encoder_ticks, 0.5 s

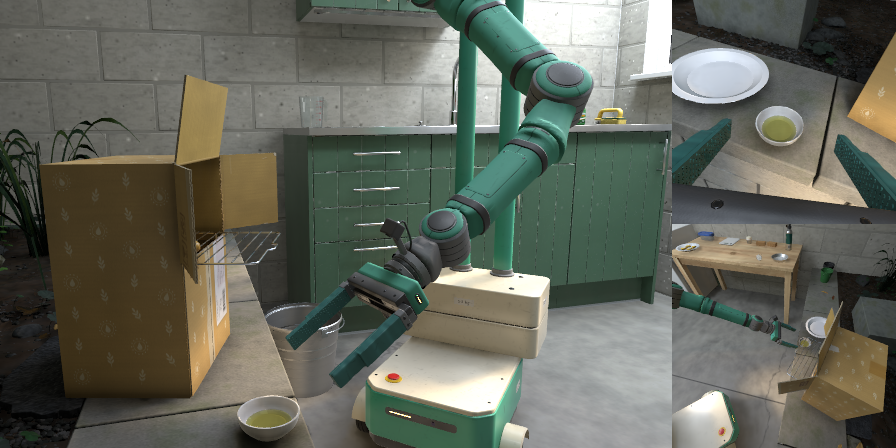R joints -67 53 119 74 16 3 109, 718 61 590, 73 -43 -53, -51 -86 0, 128. Camera 1302 432 907, -85 -49 -18, -50 87 -1
1291,2649,3402,2887,2236,2078,3292,128

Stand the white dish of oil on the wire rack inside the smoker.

1317,2617,3371,2828,2249,2098,3301,128
